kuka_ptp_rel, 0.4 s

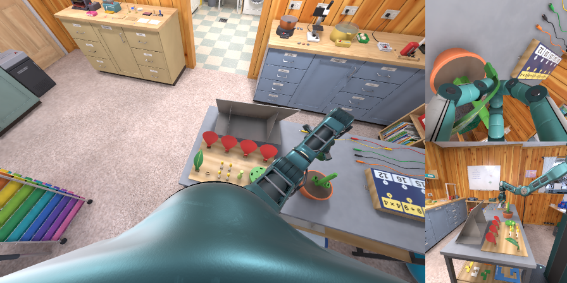R joints 48 48 62 3 -109 59, 426 -483 202, -13 -61 -78, -24 -75 62, 0, tips 0 -12 152, 6 3 150, -6 3 152. Torso joints 799. Base. Camera 99 2 819, 53 2 -85, 3 -100 0

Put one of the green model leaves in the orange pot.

PTP_REL {A1 1.39, A2 3.94, A3 -8.68, A4 -0.62, A5 0.57, A6 14.07}
GRIP(7.1)
